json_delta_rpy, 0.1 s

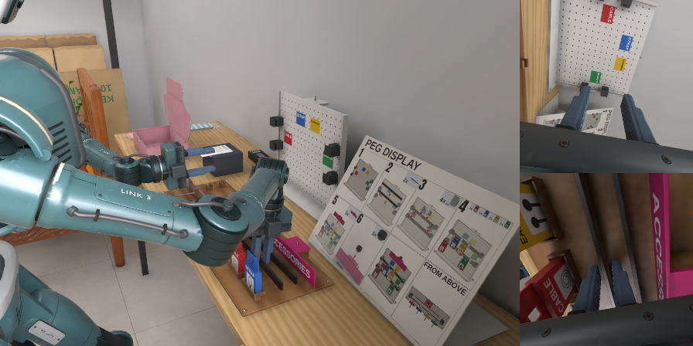R 496 -20 19, -13 -2 -99, 99 9 -13, 17. L 452 227 178, 100 10 -1, 1 -1 100, 41. Base. Camera 196 -765 574, 34 85 -39, 93 -37 0

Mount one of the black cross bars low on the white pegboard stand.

{"right": {"position": {"x": 0.0, "y": 0.1, "z": -0.3}}}
